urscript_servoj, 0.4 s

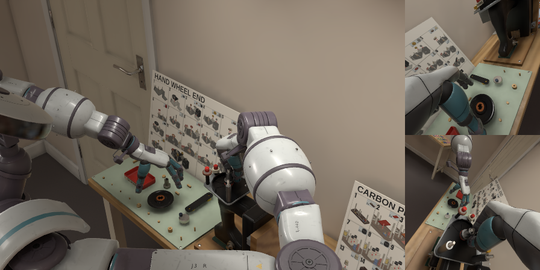R joints 116 50 -83 109 97 -59 -23, 693 -87 1036, 12 -4 -99, 20 98 -1, 0, tips 21 47 153, 24 70 155, 9 55 85. L joints 118 67 -110 124 52 -42 44, 633 215 855, 1 -1 -100, -86 50 -1, 115, tips 21 10 153, 34 -125 155, 10 -125 154. Torso joints 424. Base. Camera -111 -908 1948, 53 63 -56, 75 -67 -4
servoj([2.0284, 0.8738, -1.4466, 1.9092, 1.7014, -1.0363, -0.4051]) # right
rq_move(255) # right
set_thumb([0.021, 0.047, 0.153]) # right
set_index([0.024, 0.070, 0.155]) # right
set_middle([0.009, 0.055, 0.085]) # right
servoj([2.0586, 1.1612, -1.9218, 2.1637, 0.9103, -0.7378, 0.7615]) # left
rq_move(9) # left
set_thumb([0.021, 0.010, 0.153]) # left
set_index([0.034, -0.125, 0.155]) # left
set_middle([0.010, -0.125, 0.154]) # left
set_torso([0.424])
set_base([0.000, 0.000, 0.0000])

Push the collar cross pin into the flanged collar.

servoj([2.0256, 0.8549, -1.4434, 1.8672, 1.7461, -1.0670, -0.4225]) # right
set_thumb([0.021, 0.045, 0.153]) # right
set_index([0.024, 0.071, 0.155]) # right
set_middle([0.009, 0.055, 0.088]) # right
servoj([2.0585, 1.1607, -1.9221, 2.1621, 0.9113, -0.7368, 0.7605]) # left
rq_move(10) # left
set_middle([0.009, -0.126, 0.154]) # left
